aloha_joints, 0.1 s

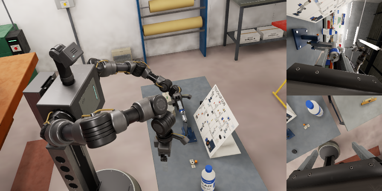R joints 125 28 -121 94 -75 30 152, 553 -258 1075, 0 0 -100, 0 -100 0, 110. L joints 47 52 -78 72 3 58 -40, 583 267 879, 28 -96 1, -15 -4 99, 38. Torso joints 716. Base. Camera 681 -961 1967, -21 77 -61, 98 17 -12
[0.828, 0.903, -1.362, 1.250, 0.056, 1.004, -0.702, 0.34, 2.185, 0.480, -2.113, 1.643, -1.302, 0.519, 2.656, 1.00, 0.716, 0.000, 0.000, 0.000]

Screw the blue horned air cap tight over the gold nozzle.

[0.822, 0.900, -1.347, 1.247, 0.039, 1.006, -0.657, 0.23, 2.184, 0.480, -2.113, 1.643, -1.302, 0.519, 2.655, 1.00, 0.716, 0.000, 0.000, 0.000]
